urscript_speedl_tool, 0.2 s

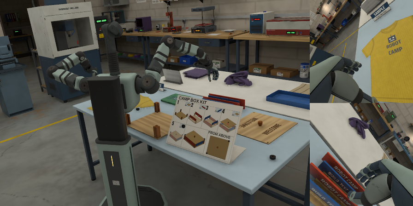R 355 570 1947, 0 100 0, 73 0 69, 31, tips 13 18 104, 18 61 105, 3 62 105, -10 60 102. L -532 552 2151, 0 100 -1, -24 -1 -97, 81, tips 13 10 103, 18 -89 104, 3 -89 105, -11 -90 102. Base. Camera 1613, -3 34 94, 99 10 0

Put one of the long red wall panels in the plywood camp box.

speedl(in_tool([-0.038, 0.126, 0.068, 0.01, -0.02, -0.04]), a=5) # right
rq_move(178) # right
set_thumb([0.002, 0.051, -0.011]) # right
set_index([0.000, -0.018, -0.004]) # right
set_middle([0.000, 0.000, 0.000]) # right
set_ring([0.000, -0.006, 0.000]) # right
speedl(in_tool([0.000, 0.000, 0.000, 0.00, 0.00, 0.00]), a=5) # left
rq_move(0) # left
set_thumb([0.000, 0.000, 0.000]) # left
set_index([0.000, 0.000, 0.000]) # left
set_middle([0.000, 0.000, 0.000]) # left
set_ring([0.000, 0.000, 0.000]) # left
set_base([0.000, 0.000, 0.00])
